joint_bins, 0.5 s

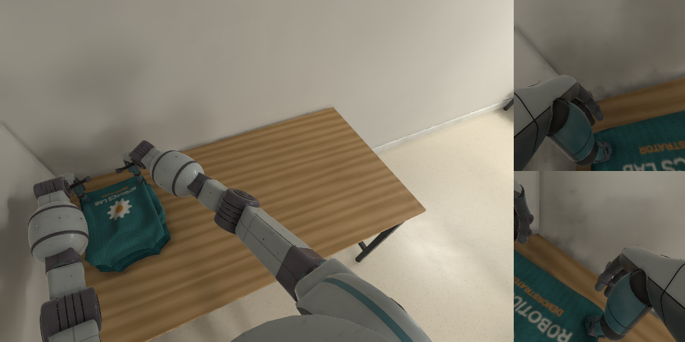R joints 69 4 -45 37 32 -48 26, 977 -14 92, 3 17 -99, 100 3 3, 48, tips 22 21 153, 30 89 154, 6 89 154. L joints 66 8 -22 36 18 -51 15, 998 202 94, 5 -8 -100, -99 -11 -4, 42, tips 21 -27 153, 30 -89 154, 6 -89 154. Torso joints 559. Base. Camera 107 -27 1080, 47 -37 -81, -58 -81 3

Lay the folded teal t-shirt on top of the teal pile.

125 130 128 133 123 136 132 88 128 131 129 128 128 128 128 128 128 125 129 128 133 124 135 132 90 128 128 128 128 128 128 128 128 128 128 128 128 128
